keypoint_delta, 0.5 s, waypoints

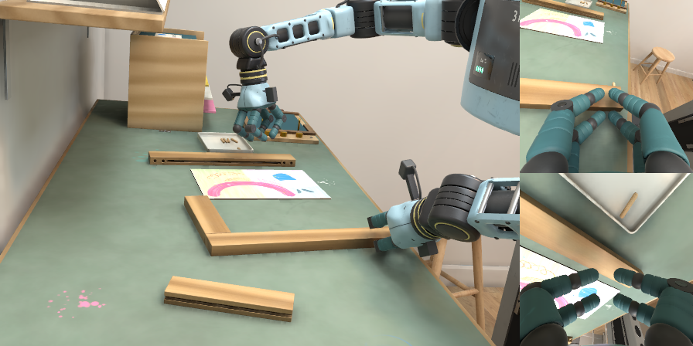R 41 347 1278, 23 97 -9, 60 -7 80, 16, tips 19 -16 109, 19 16 109, -19 16 109, -19 -16 109. L 248 367 882, -14 54 83, 95 -17 27, 4, tips 19 10 131, 19 -10 131, -19 -9 131, -19 10 131. Base. Camera 396, 3 31 95, 99 -10 0

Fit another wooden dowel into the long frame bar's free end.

R465520555478503505510497475t500500500i500501501m500500500r500500500 L500501501500500500500500500t500500500i500500501m500497501r500500500 B500501500
